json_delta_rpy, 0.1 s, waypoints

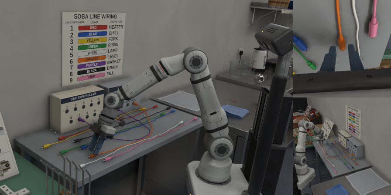R 600 78 32, 30 27 -91, -68 73 0, 23. Base. Camera 436 1271 681, -3 -95 -32, -100 0 9

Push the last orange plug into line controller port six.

{"arm": {"position": {"x": 0.1, "y": 0.0, "z": -13.2}, "rotation": {"roll": 0.0, "pitch": 0.0, "yaw": -0.9}}, "base": {"forward": 0.0, "left": -0.1, "turn_left": 0.0}}
